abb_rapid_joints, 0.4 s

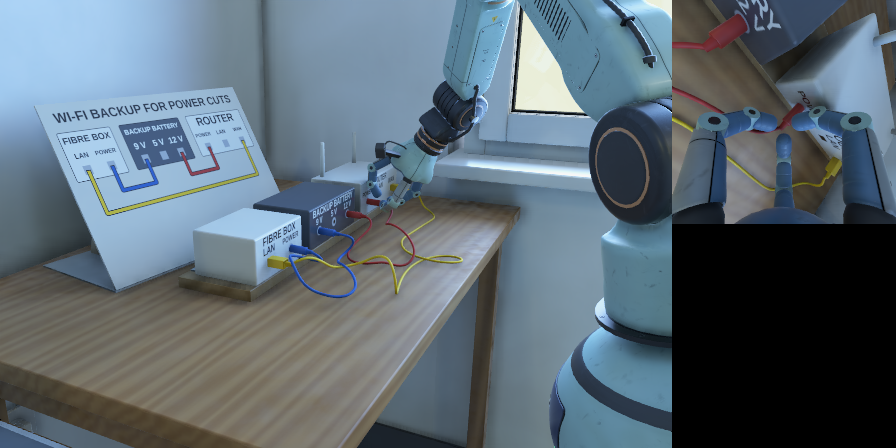R joints 52 35 101 78 34 -51, 430 -416 828, 59 -5 -81, 33 -90 30, 19, tips 0 -17 133, 16 9 133, -15 8 132. Torso joints 185. Base. Camera 3 685 1144, 41 -86 -29, -90 -43 0
MoveAbsJ [52.0,35.1,101.4,77.8,33.7,-51.5], vmax, fine, tool0;
g_MoveTo 18.7;
Set_thumb [0.0,-17.1,132.6];
Set_index [15.9,8.9,132.8];
Set_middle [-14.5,8.2,132.4];
Set_torso [185.2];
Set_base [0.0,0.0,0.0];

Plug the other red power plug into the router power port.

MoveAbsJ [53.9,30.3,103.3,73.1,35.7,-47.3], vmax, fine, tool0;
g_MoveTo 30.1;
Set_thumb [0.0,-23.4,132.5];
Set_index [20.3,11.5,132.7];
Set_middle [-20.0,11.8,132.8];
